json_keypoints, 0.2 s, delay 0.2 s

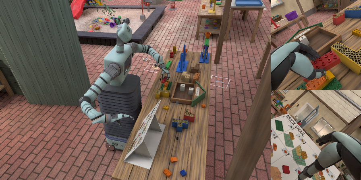R 298 -600 1003, 57 23 -79, 73 29 61, 81, tips 13 -10 103, 18 89 104, 3 90 105. L 411 167 863, -9 -40 -91, -98 21 1, 26, tips 13 -20 104, 20 -59 105, 5 -59 105. Base. Camera 694 -1442 1946, -28 75 -59, 95 30 -7
{"right": {"points": [229.3, -627.0, 1097.8, 260.9, -614.3, 972.3, 334.6, -584.9, 1034.0], "thumb": [12.6, -10.4, 103.3], "index": [17.8, 89.0, 104.3], "middle": [3.4, 89.7, 105.3]}, "left": {"points": [422.4, 214.7, 972.6, 388.6, 171.8, 863.3, 433.7, 161.9, 863.0], "thumb": [13.3, -19.9, 104.0], "index": [19.6, -58.8, 105.1], "middle": [5.3, -58.5, 105.0]}, "base": [0.0, 0.0, 0.000]}

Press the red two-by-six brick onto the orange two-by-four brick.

{"right": {"points": [229.5, -627.0, 1097.8, 261.0, -614.4, 972.2, 334.7, -584.9, 1034.0], "thumb": [12.6, -10.3, 103.3]}, "left": {"points": [421.6, 256.1, 935.4, 402.7, 208.1, 825.9, 434.3, 206.4, 825.7], "thumb": [14.9, -39.5, 98.2], "index": [18.6, -48.7, 102.7], "middle": [4.5, -48.8, 101.5]}, "base": [0.1, -0.2, 0.000]}
